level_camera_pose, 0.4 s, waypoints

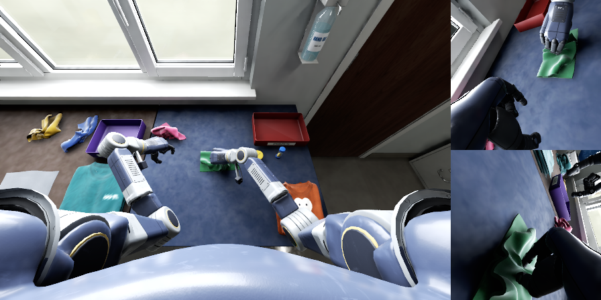R -37 757 372, -4 90 44, -100 -4 -2, 2, tips 14 31 124, 17 52 124, 7 44 66, -10 41 59, -21 40 54. L -270 655 339, 0 100 -1, -72 0 -69, 33, tips 15 -14 124, 15 -80 125, 6 -43 74, -10 -40 66, -21 -39 59. Base. Head 0 60. Camera 777, 0 87 50, 100 0 0
R491689343496590544400496498002t500500500i500500500m500500500r500500500l500500500 L432664335500600499428500431033t500500500i500500500m500500500r500500500l500500500 B500500500 E500500

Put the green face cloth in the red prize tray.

R491687343496590543400497497000t507543477i509461474m500501497r499501497l500501498 Ll500500499
